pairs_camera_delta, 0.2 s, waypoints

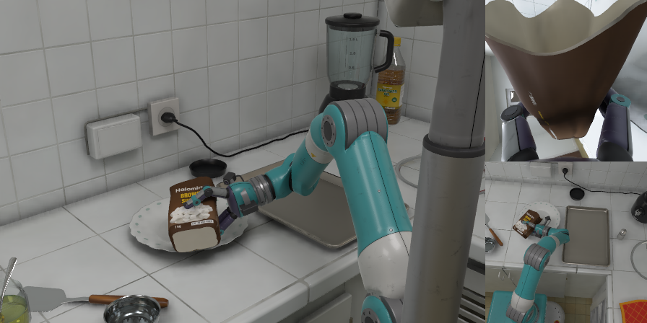R -92 108 1088, -91 36 -19, 19 79 59, 53, tips 0 -34 122, 10 33 123, -10 33 123. Camera 608, -1 -92 -39

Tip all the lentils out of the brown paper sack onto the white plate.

position x=-4 y=-1 z=+2 rotation rx=-9.1 ry=+3.2 rz=-1.0 grip=-15 thumb thumb_x=+0 thumb_y=+35 thumb_z=-12 index index_x=+0 index_y=-30 index_z=-8 middle middle_x=+0 middle_y=-30 middle_z=-8
